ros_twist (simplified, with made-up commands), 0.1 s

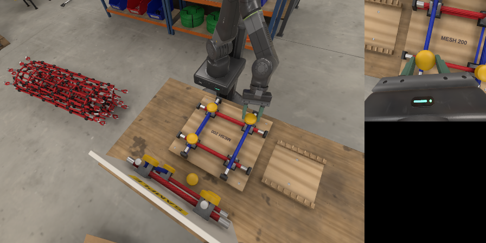R 413 340 113, 46 14 -88, 30 -95 0, 52. Base. Camera 887 381 817, -37 -37 -85, -54 83 -12

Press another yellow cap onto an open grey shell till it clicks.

twist: {linear: {x: 0.000, y: 0.018, z: -0.079}, angular: {x: 0.00, y: 0.00, z: 0.00}}
gripper: {position: 0.036}
cmd_vel: {linear: {x: 0.000, y: 0.000}, angular: {z: 0.00}}
